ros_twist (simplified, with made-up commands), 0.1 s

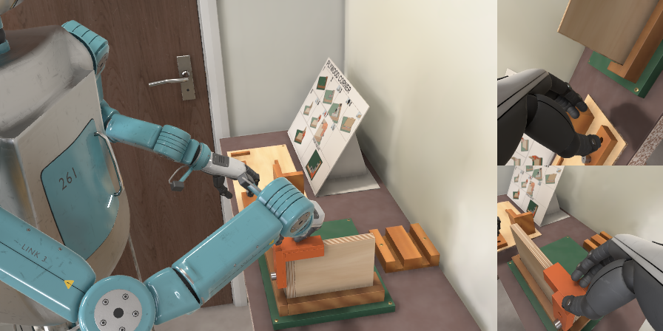R 462 76 190, -42 32 -85, 70 71 -8, 24, tips 15 27 124, 21 66 125, 4 67 125. L 308 367 92, 12 35 -93, -98 -10 -16, 38, tips 15 -21 124, 21 -74 125, 4 -74 125. Base. Camera 573 -737 816, -18 85 -50, 98 17 -8

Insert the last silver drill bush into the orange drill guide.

right_twist: {linear: {x: 0.000, y: 0.000, z: 0.000}, angular: {x: 0.00, y: 0.00, z: 0.00}}
right_gripper: {position: 0.026}
right_thumb: {thumb_x: 0.000, thumb_y: 0.000, thumb_z: 0.000}
right_index: {index_x: 0.000, index_y: 0.000, index_z: 0.000}
right_middle: {middle_x: 0.000, middle_y: 0.000, middle_z: 0.000}
left_twist: {linear: {x: 0.002, y: 0.187, z: -0.006}, angular: {x: -0.62, y: 0.21, z: 0.15}}
left_gripper: {position: 0.038}
left_thumb: {thumb_x: 0.000, thumb_y: 0.000, thumb_z: 0.000}
left_index: {index_x: 0.000, index_y: 0.000, index_z: 0.000}
left_middle: {middle_x: 0.000, middle_y: 0.000, middle_z: 0.000}
cmd_vel: {linear: {x: 0.000, y: 0.000}, angular: {z: 0.00}}
